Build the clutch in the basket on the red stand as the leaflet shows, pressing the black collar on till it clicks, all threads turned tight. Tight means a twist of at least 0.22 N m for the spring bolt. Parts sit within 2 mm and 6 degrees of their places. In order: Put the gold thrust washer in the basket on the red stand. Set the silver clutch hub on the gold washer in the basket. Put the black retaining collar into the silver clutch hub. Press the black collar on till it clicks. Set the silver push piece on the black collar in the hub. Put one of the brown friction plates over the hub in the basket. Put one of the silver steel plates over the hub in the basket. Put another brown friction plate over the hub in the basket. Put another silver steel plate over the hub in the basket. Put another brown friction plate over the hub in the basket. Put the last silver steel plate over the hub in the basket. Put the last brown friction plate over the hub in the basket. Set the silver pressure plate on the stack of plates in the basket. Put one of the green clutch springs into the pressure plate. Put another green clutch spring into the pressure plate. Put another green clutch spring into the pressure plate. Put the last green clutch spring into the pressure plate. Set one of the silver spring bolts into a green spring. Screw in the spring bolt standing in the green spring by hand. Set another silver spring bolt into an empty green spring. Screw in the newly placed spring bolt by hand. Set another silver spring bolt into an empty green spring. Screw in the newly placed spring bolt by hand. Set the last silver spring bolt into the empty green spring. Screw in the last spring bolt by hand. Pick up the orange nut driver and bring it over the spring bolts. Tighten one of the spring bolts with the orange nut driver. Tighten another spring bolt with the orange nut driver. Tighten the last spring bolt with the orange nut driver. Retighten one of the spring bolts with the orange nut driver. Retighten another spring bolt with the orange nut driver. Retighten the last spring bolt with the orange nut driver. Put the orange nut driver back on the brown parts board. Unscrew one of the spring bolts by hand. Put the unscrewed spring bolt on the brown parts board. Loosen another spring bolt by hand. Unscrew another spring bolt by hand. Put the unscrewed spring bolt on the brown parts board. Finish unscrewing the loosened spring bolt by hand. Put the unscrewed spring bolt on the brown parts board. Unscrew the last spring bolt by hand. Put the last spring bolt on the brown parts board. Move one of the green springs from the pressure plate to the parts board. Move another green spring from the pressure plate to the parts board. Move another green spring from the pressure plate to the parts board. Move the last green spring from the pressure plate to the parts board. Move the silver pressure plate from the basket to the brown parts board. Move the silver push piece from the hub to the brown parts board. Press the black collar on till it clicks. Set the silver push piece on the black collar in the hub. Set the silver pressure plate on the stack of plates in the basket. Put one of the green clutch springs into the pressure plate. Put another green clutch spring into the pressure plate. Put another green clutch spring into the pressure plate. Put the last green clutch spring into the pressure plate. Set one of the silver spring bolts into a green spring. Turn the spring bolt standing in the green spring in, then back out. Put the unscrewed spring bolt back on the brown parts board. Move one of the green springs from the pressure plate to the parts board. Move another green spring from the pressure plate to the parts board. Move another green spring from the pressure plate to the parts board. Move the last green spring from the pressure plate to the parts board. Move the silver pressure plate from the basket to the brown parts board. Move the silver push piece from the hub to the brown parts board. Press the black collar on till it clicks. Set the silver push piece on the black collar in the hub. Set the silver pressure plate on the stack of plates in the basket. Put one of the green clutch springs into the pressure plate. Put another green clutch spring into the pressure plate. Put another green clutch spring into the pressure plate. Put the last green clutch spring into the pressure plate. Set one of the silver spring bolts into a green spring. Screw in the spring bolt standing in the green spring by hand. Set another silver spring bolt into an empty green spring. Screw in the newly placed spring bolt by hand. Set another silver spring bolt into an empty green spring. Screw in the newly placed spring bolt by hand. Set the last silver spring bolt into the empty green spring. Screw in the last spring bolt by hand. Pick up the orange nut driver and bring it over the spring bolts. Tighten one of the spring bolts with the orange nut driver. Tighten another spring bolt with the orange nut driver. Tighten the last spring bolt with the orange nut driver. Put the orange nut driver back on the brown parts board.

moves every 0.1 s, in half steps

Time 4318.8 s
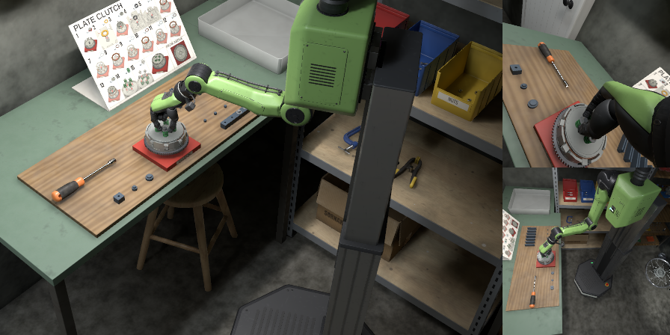C543 R451831651501600504403500522006t515532625i515562626m506544575r490540566e545790629

Rt500503499i500497499
Rt501506498i501495498m500500497r500500498
Rr500500497
Rt501508498i501494498m500500497
Rt500507499i501494499m500500497r500500497
hold
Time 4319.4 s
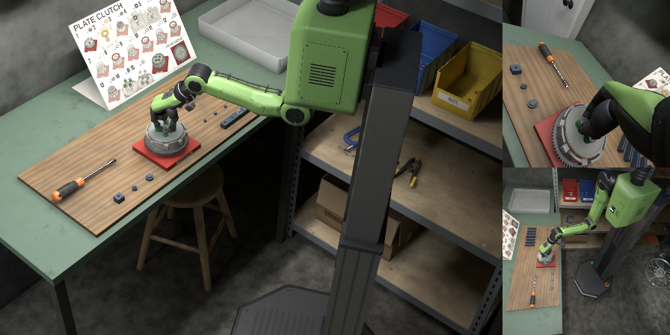C543 R451831651501600504403500522005t515533625i516562626m506544571r490541563e545790629

hold
Rm500500498r500501499
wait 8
Rt500502499i500498499m500500501r500500501
Rt500496500i500504500m500500502r500500502
Rt499495500i501505500m500500503r500500503
Rt494497500i505503500m500500503r500500503
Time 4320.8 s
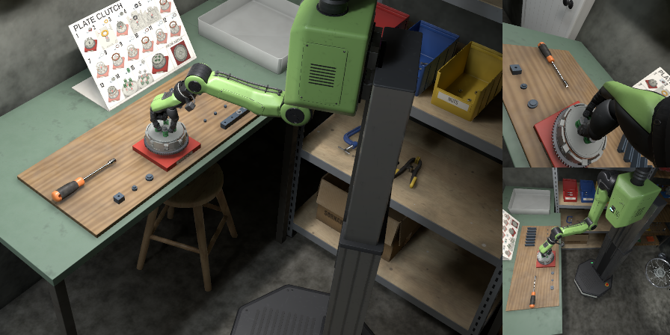C543 R451831651501600504403500522011t514529625i516565626m506544571r490541563e545790629

Rt490502500i510499500m500500503
Rt488506500i512495500r500500502
Rt491507500i508493500m500500502
Rt497507500i502493500r500500502
Rt503507499i498493499
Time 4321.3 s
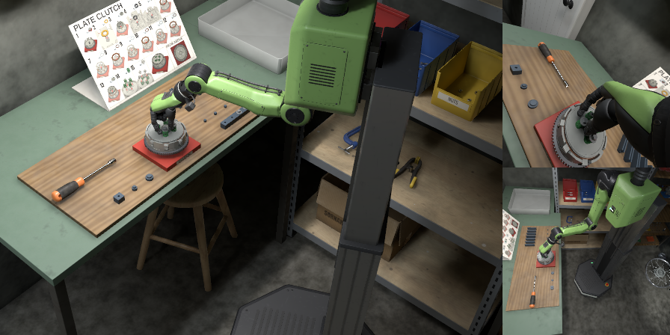C543 R451831650501600504403500522001t502536625i528558626m506544574r490541566e545790629

Rt505508500i496493499m500501501
Rt505504500i496496499
Rt505503500
Rt506502500i497498499
Rt507502499i496498498m500500501r500500501
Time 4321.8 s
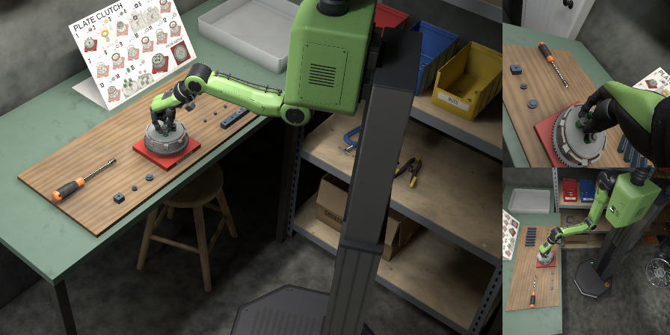C543 R451831650501600504403500522000t505536625i525558626m506545575r490541567e545790629

Rt508502499i495498499
Rt509503499i495498499
Rt509503499i495497499
Rt508504498i495496498
Rt507505498
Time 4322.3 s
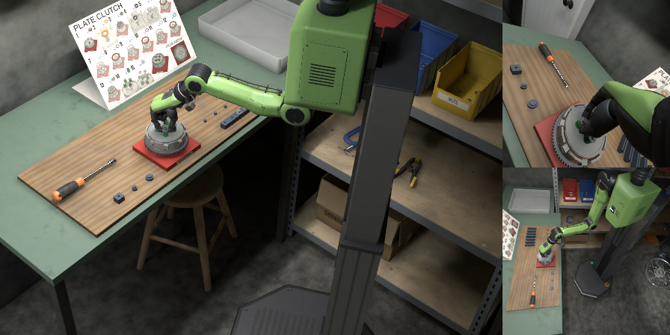C543 R451831651501600504403500522006t514533625i516562626m506545576r490541568e545790629

Rt503500500i498501500
Rt502497500i499504500
Rt501496500i499504500
Rt497497500i503503500
Rt491500500i508500500
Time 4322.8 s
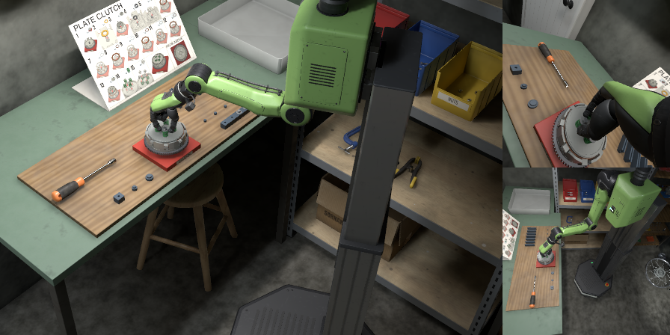C543 R451831650501600504403500522012t514529625i517565626m506545576r490541568e545790629

Rt487504500i513496500
Rt488507500i512494500
Rt494507500i506494500
Rt501507500i499493499
Rt504508499i495493498
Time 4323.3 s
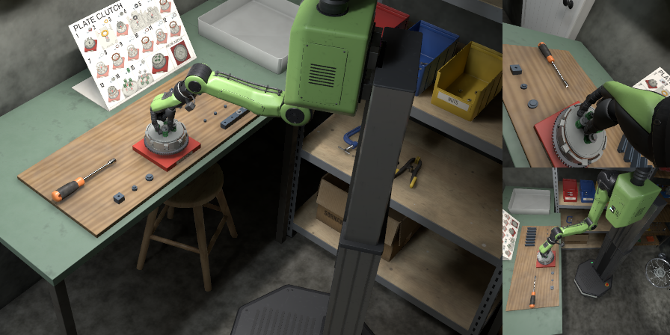C543 R451831650501600504403500522000t503537625i528557626m506545576r490541568e545790629

Rt506505500i496495499
Ri497497500
Ri497497499
Rt506502499i496498498
Rt507502499i495498498
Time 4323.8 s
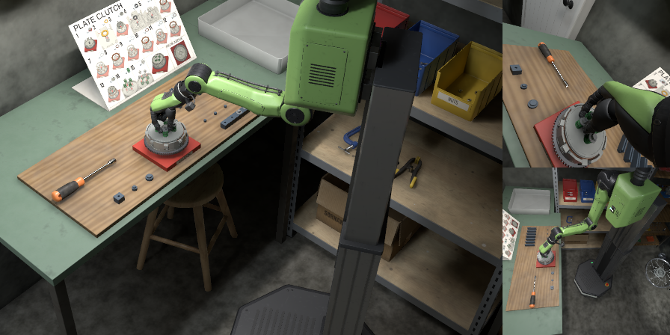C543 R451831650501600504403500522001t505536625i524559626m506545576r490541568e545790629

Rt509502499i495498499
Rt509503499i495497499
Rt509504499i495496499
hold
hold
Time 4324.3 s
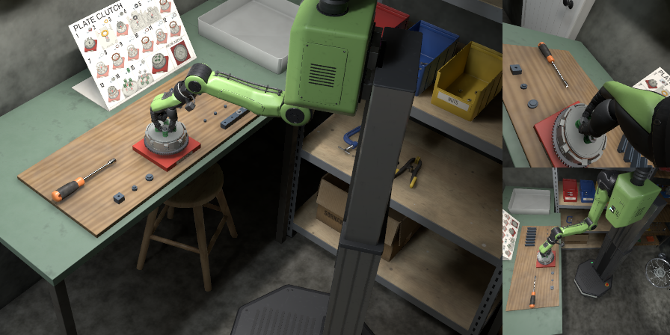C543 R451831651501600504403500522006t514533626i516562626m506545576r490541568e545790629

Rt503502499i500497499
Rt502498499i499502499
Rt502496500i499505500
hold
Rt500497500
Ri501501500
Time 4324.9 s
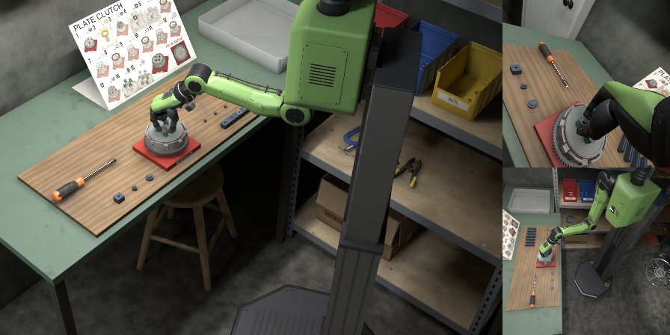C543 R451831651501600504403500522012t516528625i515566626m506545576r490541568e545790629

Rt499499500
Rt500501500i499500500
Rt499500499i499500499m500499499r500499499
Rr500499498
Rt499502499i500498499m500498499
Rt500505500i501495500m500499499
Ri500496500
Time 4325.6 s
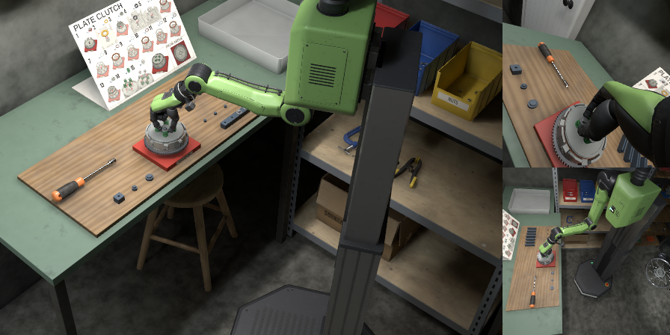C543 R451831651501600504403500522007t515531624i516563625m506544575r490540566e545790629

Rt500504500i500496500
Rt500501499i500498499
Rt500504499i501495499m500500498r500500498
Rm500500497r500500497
Rm500500497
Rm500500497r500500497
Rm500500497r500501498
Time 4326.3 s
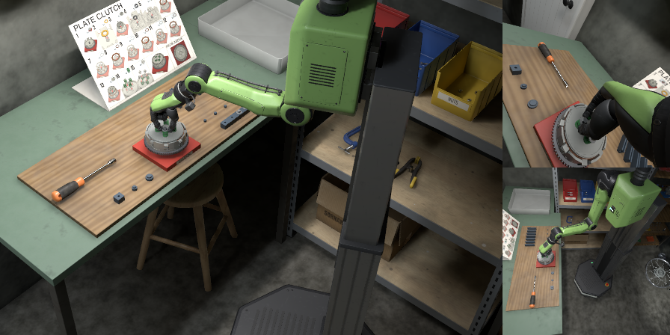C543 R451831651501600504403500522006t515532624i516561626m506544571r490540562e545790629

Rr500501498
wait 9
Rm500500501r500500501
Rt500497500i500503500m500500502r500500502
Rt499495500i500505500m500500503r500500503
Rt496496500i504504500m500500503
Rt491500500i509500500m500500503r500500502
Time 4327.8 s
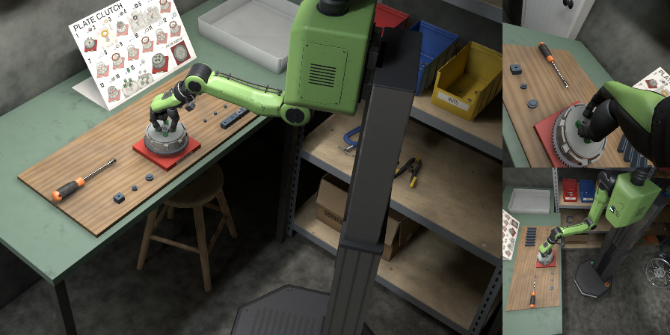C543 R451831651501600504403500522012t512528624i518566626m506544572r490541564e545790629

Rt488505500i512495500r500500502
Rt489507500i510494500m500501502
Rt495507500i504494500r500500502
Rt502507499i499493499
Rt505507499i496493499m500500501
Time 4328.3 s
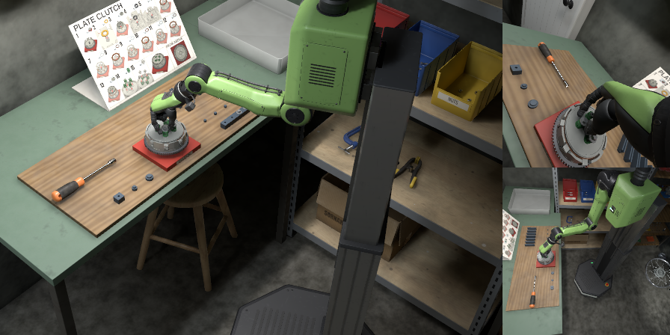C543 R451831650501600504403500522000t503537624i528556625m506545575r490541566e545790629

Rt506505500i496495499
Rt504503500r500500501
Rt504502500i497497499m500500501
Ri497497499
Rt505502500i497498499
Rt506502499
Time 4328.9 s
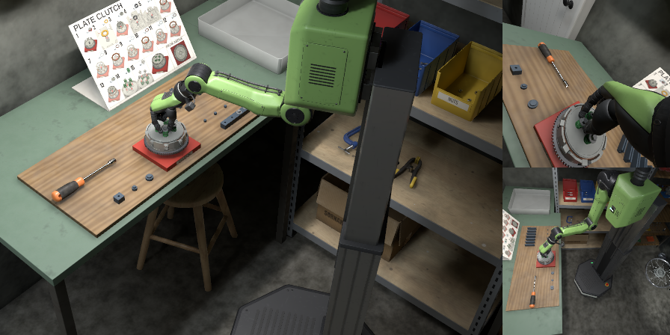C543 R451831650501600504403500522000t505537625i524557626m506545576r490541567e545790629

Rt506502499i497498498
Rt507502499i497497498
hold
Rt502498500i499501500
Rt500497500i501503500
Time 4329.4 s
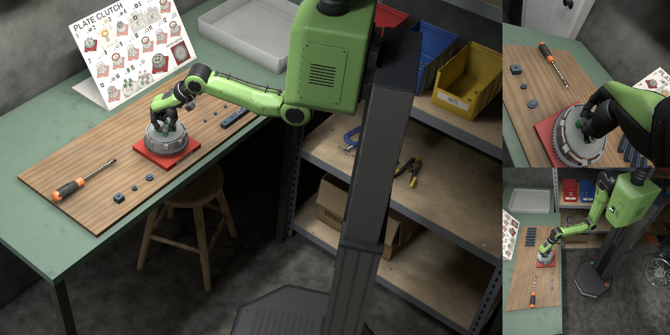C543 R451831651501600504403500522003t508534624i522560626m506545576r490541567e545790629

Rt499495500i502505500
Rt498497500i503503500
Rt496500500i504500500
Rt494503500i505497500
Rt493505500i505495500
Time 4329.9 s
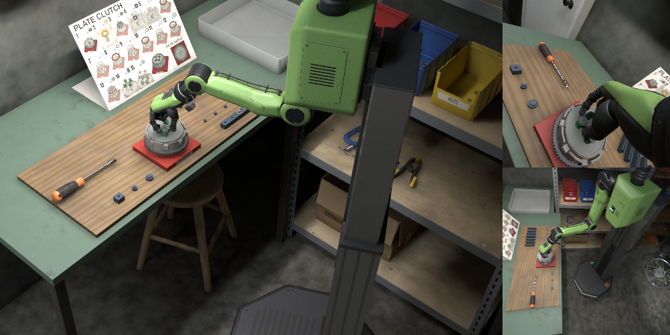C543 R451831651501600504403500522008t504531624i527563626m506545576r490541567e545790629

Rt497505500i503495500
Rt501506500i499495500
Rt504507499i496494499
Rt505506500i495494499
Rt505503500i497496499
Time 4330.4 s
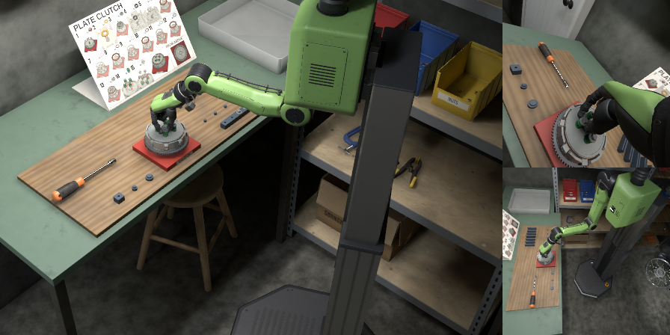C543 R451831651501600504403500522000t504538624i527556626m506545576r490541567e545790629

Ri498497499
Ri498497499
hold
Rt504502500
Ri498497499
Rt505502500
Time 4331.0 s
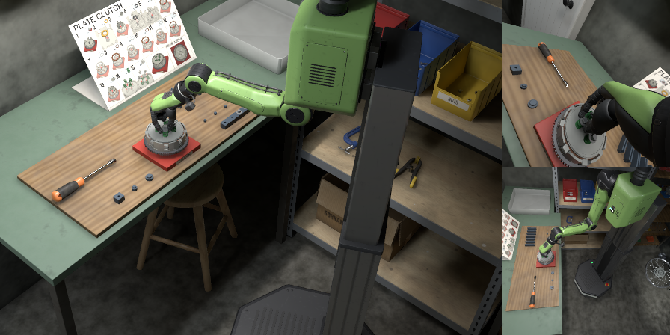C543 R451831650501600504403500522000t504537625i525557626m506545576r490541567e545790629

hold
hold
Rt499499500i501501500
Rt497496500i503504500
hold
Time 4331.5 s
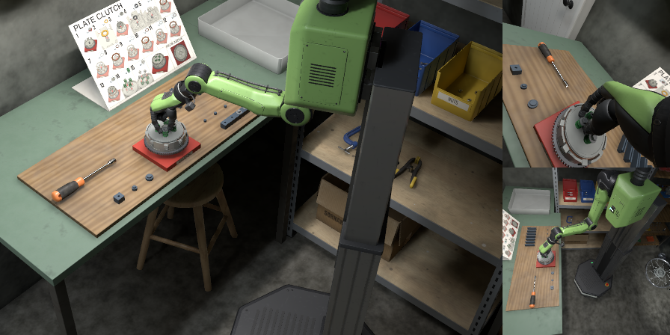C543 R451831651501600504403500522001t504535625i526559626m506545576r490541567e545790629

Rt498498500i503502500
Rt497500500i502499500
Rt497502500i502498500
Rt498503499i501497499
Rt500504499i499497499
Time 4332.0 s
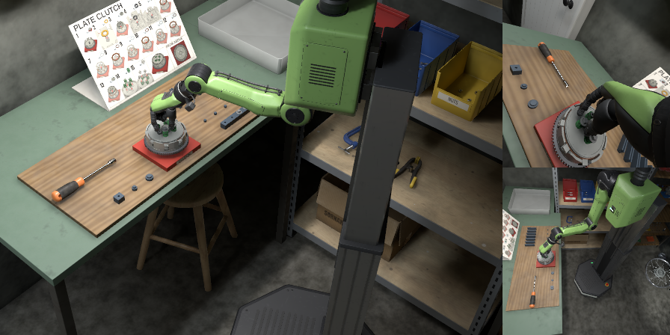C543 R451831650501600504403500523003t501534625i530559626m506545576r490541567e545790629

Rt503505499i497495499
Rt505506499i495494499
Rt505503500i496496499
hold
hold
Rt504503500
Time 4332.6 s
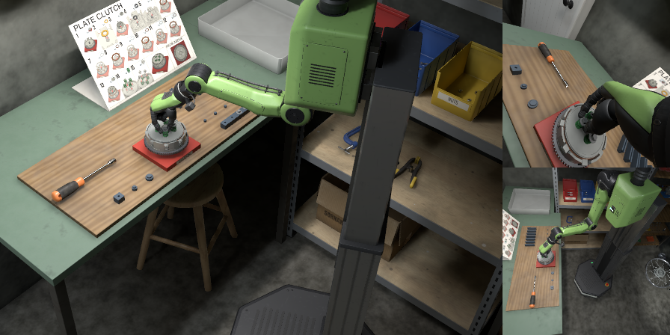C543 R451831651501600504403500522000t504537624i526557626m506545576r490541567e545790629

Ri499497499
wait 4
Rt503503500i499496499
Rt500501500i500499500
Rt497497500i503502500
Rt497496500i503503500
Rt500494500i500505500
Rt506493500i495506500
Rt510493500i490506500
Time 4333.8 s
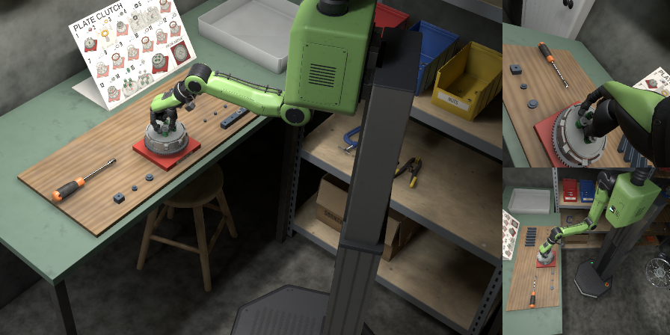C543 R451831651501600504403500522006t504532625i526562626m506545576r490541567e545790629

Rt511495500i489504500
Rt499501500i500499500
Rt503499500i497501500m500499498r500499499
Rt503499500i497501500
Rt505507500i495498500
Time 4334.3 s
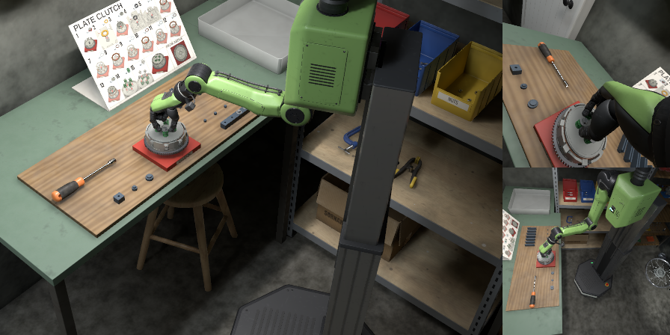C543 R451831651501600504403500522012t513528625i517566626m506544575r490541567e545790629

Rt502507500i498495500
Ri500493500
Rt500501499i501493499
Rt501506498r500500499
Rt501508498i501494498m500500497r500500497
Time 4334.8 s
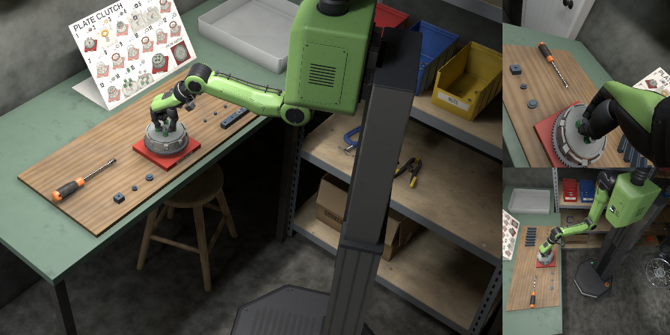C543 R451831651501600504403500522005t515532625i516561626m506544574r490540566e545790629

Ri501495498
Rt501507498m500500497r500500497
Rm500500497r500500497
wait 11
Rt500502499i500498499m500500501r500500501
Rt500496500i500504500m500500502r500500502
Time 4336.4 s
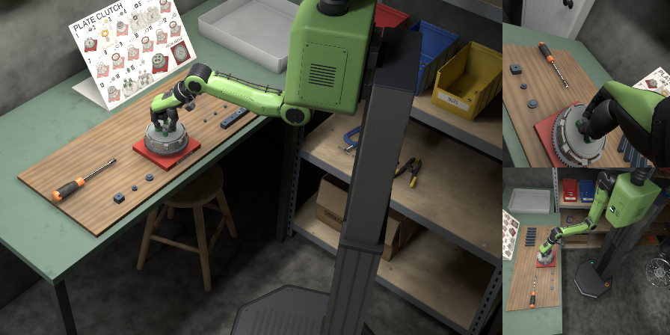C543 R451831651501600504403500522005t515533624i516562626m507544569r490540561e545790629

Rt499496500i501505500m500500503r500500503
Rt495497500i506503500m500500503r500500503
Rt490501500i510499500m500500503
Rt487505500i511495500r500500502
Rt491507500i508493500m500501502r500500502
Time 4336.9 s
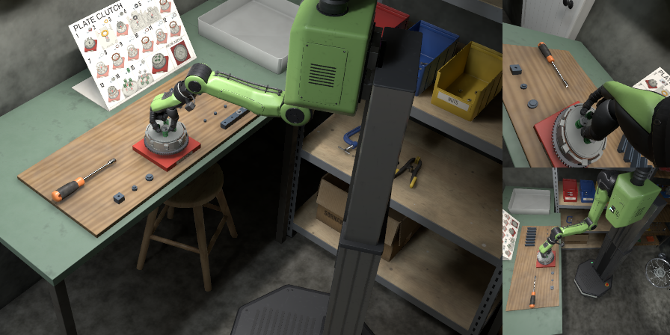C543 R451831651501600504403500522008t505530625i526564626m507544574r490540565e545790629

Rt497507500i502493500
Rt503508499i498493499
Rt505507499i496493499m500500501r500500501
Rt506504500i497496499
Ri497497499
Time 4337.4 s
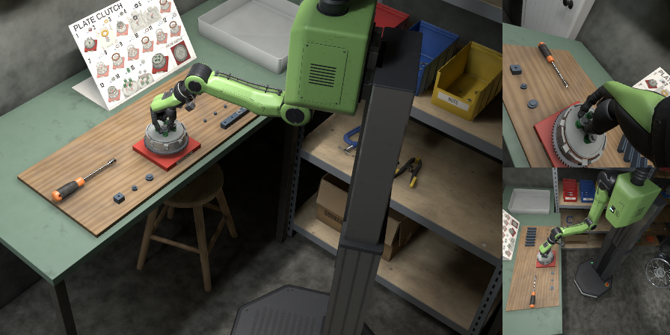C543 R451831651501600504403500522000t504538625i526557626m507544576r490540567e545790629

Rm500500501
Rt505503500i497498499
Rt506502499i497498499r500500501
Ri497498499
Rt507502499i497497499
hold
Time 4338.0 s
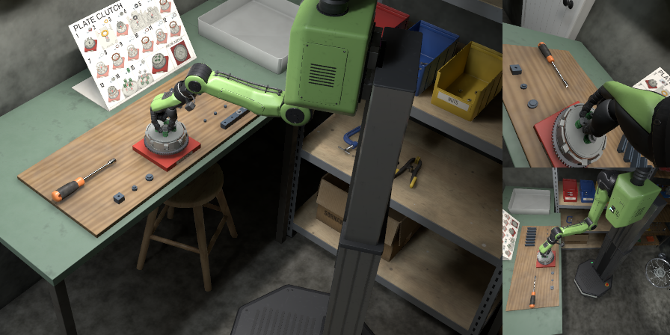C543 R451831651501600504403500522001t507536624i523559626m507544577r490540568e545790629

Ri498497498
Rt501499500i499501499
Rt500496500i501504500
Rt499495500i502504500
Rt498497500i503502500
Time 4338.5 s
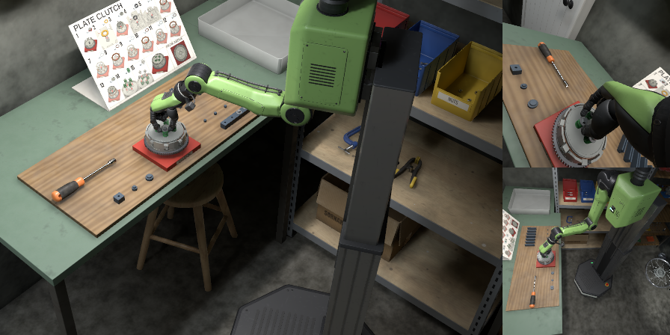C543 R451831651501600504403500522007t508532624i523563626m507544577r490540568e545790629

Rt495501500i504499500
Rt494504500i506497500
Rt494505500i505496500
Rt498505500i502495500
Rt502506499i498494499
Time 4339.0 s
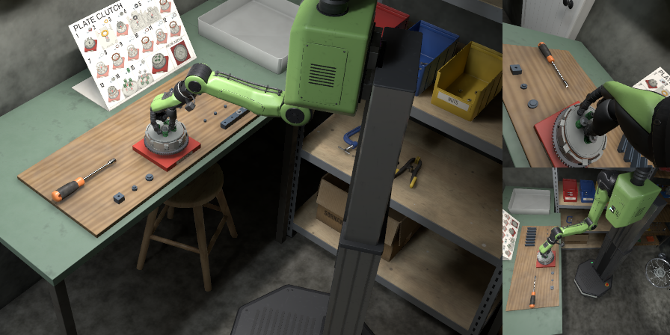C543 R451831650501600504403500523003t502534625i530560626m507544577r490540568e545790629

Rt505507499i496493499
Rt506505500i496495499
hold
Rt504503500
Ri498497499
hold
Rt505503500
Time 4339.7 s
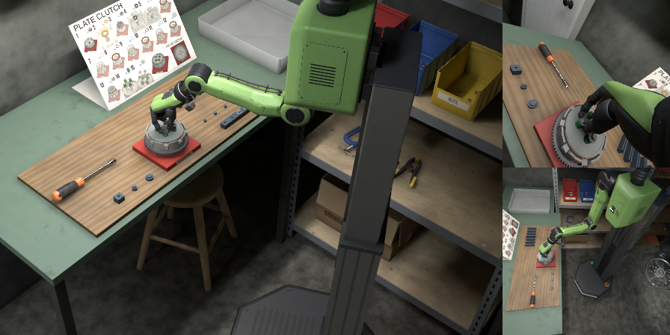C543 R451831651501600504403500522000t504538625i526557626m507544577r490540568e545790629

Ri498497499
Rt505502500
Ri498497499
Rt501500500i500501500
Rt499498500i502502500
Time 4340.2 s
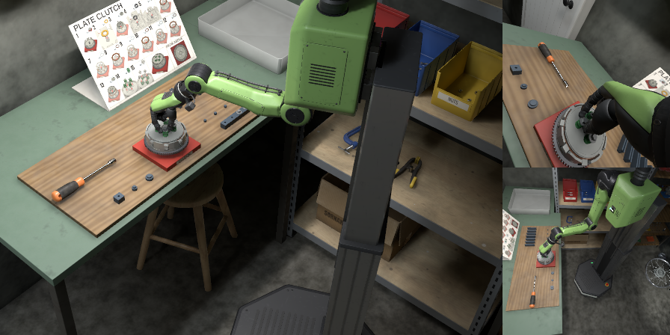C543 R451831650501600504403500522000t505537625i525558626m507544577r490540568e545790629

Rt497497500i503503500
hold
Ri502501500
Rt498501500i502500500
Ri502499500
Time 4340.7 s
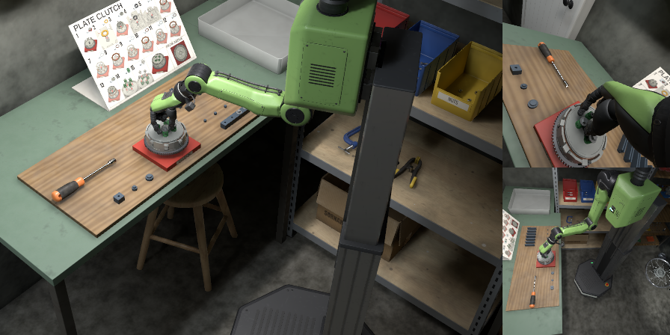C543 R451831650501600504403500522003t502534625i529561626m507544577r490540568e545790629

Rt499502500i501498500
Rt501504499i498496499
Rt504506499i496494499
Rt505506499i495494498
Rt505503500i497496499
hold
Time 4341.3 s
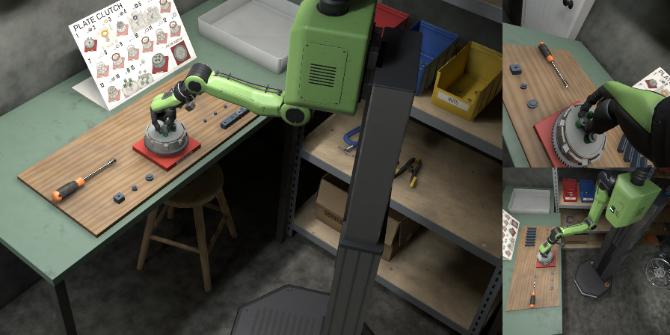C543 R451831651501600504403500522000t504538624i526557626m507544577r490540568e545790629

hold
Ri498497499
Rt504503500
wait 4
Rt503503499i500496499
Rt499500500i502500500
Rt497497500i504503500
Rt498496500
Rt502494500i498506500
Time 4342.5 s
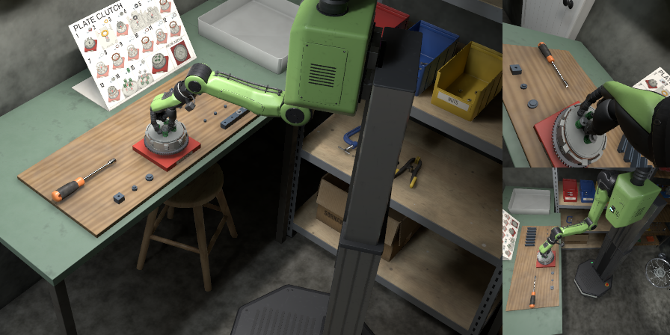C543 R451831651501600504403500522002t502535624i529560626m507544577r490540568e545790629

Rt507493500i492506500
Rt511494500i489506500
Rt499500500i501500500
Rt501500500i499500500m500500499
Rt505498500i496500500m500499498r500500498
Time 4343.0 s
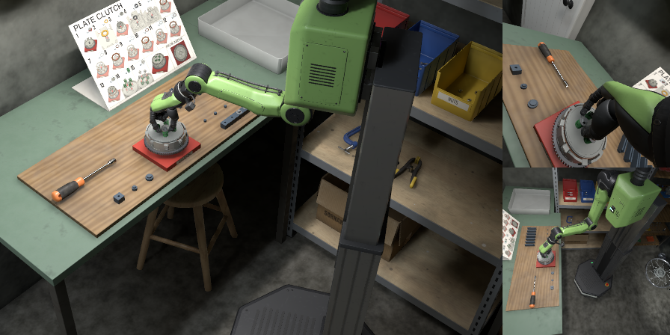C543 R451831651501600504403500522009t508530625i522565626m507544576r490540568e545790629

hold
Rt505508500i495496500
Rt501507500i498493500
Ri500493499
Ri500496499
Rt501507498i501493498m500500498r500500498
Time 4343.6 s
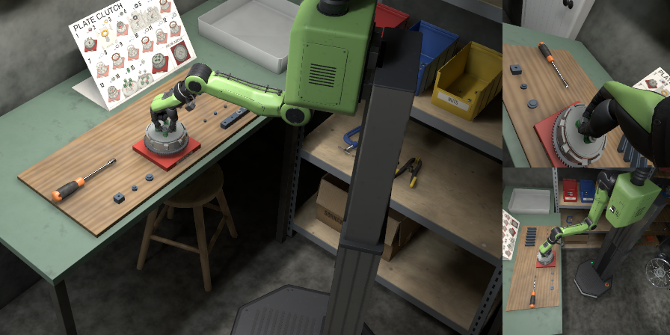C543 R451831651501600504403500522005t514532625i515562626m507544575r490540566e545790629

Rm500500497r500500497
Ri501494498m500500497
Rm500500497r500500497
hold
Rm500500497r500501498
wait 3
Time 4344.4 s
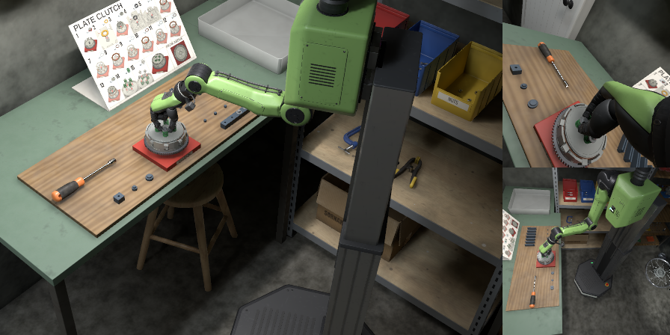C543 R451831651501600504403500522005t515533625i516562626m507544569r490541561e545790629

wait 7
Rt500503499i500497499m500500501r500500501
Rt500497500i500503500m500500502r500500502
Rt499495500i501505500m500500503r500500503
Rt496497500i505503500m500500503
Rt491501500i509500500m500500503r500500502
Rt487505500i511495500r500500502
